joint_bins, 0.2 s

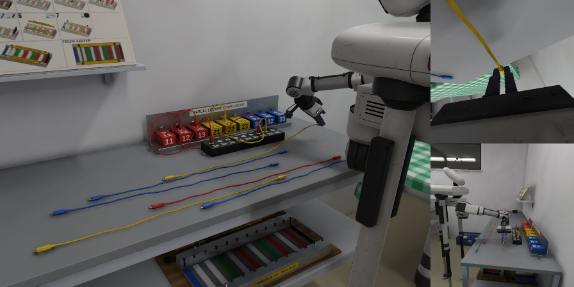R joints 72 111 -100 99 70 -97 -50, 713 -356 84, -2 -69 -73, 97 -19 15, 11. Torso joints 573. Base. Camera -209 723 511, 79 -49 -36, -52 -85 0

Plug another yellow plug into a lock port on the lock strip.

129 128 145 118 140 125 139 0 128 128 128 128
